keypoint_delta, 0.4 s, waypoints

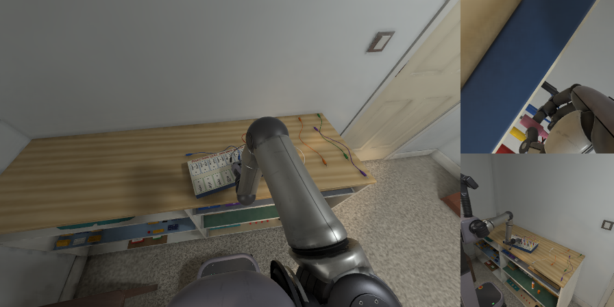R 66 609 410, 52 35 78, -83 -1 56, 1, tips 14 29 90, 15 47 92, 6 37 53, -8 36 47. Base. Head -8 52. Camera 674, 0 79 61, 100 0 0

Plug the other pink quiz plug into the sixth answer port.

R501509499497502501505502496t503515491i504484489m500499501r500500500 B500500500
